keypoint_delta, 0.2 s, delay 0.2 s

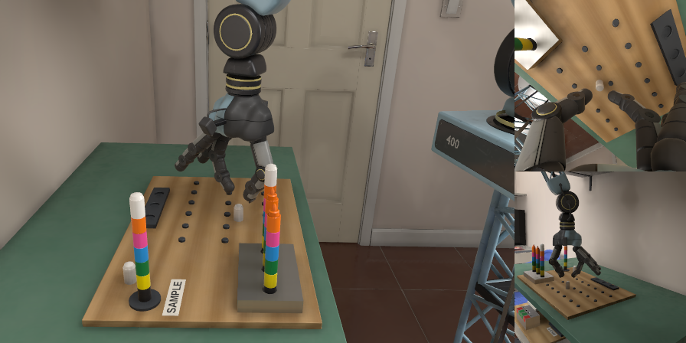R -22 342 744, -2 100 2, -78 -3 62, 27, tips 0 -26 176, 30 125 157, 0 24 178, -30 124 157. Camera 425, 1 39 92, 100 -3 0

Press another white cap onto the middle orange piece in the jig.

R500523500503501497496501503t500500500i500500500m500500500r500500500
